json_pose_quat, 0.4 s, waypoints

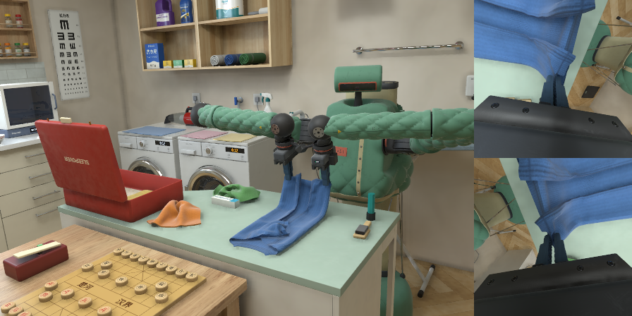R 583 -82 924, -20 0 -98, 98 0 -20, 7. L 587 70 924, -21 0 -98, -98 0 21, 3. Base. Camera 1912 638 1375, -79 -57 -24, -58 82 -5
{"right": {"position": [0.583, -0.082, 0.924], "rotation": [0.073, -0.702, -0.704, 0.073], "gripper": 0.007}, "left": {"position": [0.587, 0.070, 0.924], "rotation": [0.076, 0.705, -0.702, -0.076], "gripper": 0.003}, "base": [0.000, 0.000, 0.000]}

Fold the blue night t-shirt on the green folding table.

{"right": {"position": [0.619, -0.084, 0.955], "rotation": [0.092, -0.702, -0.700, 0.089], "gripper": 0.004}, "left": {"position": [0.621, 0.070, 0.955], "rotation": [0.087, 0.701, -0.701, -0.092], "gripper": 0.000}}
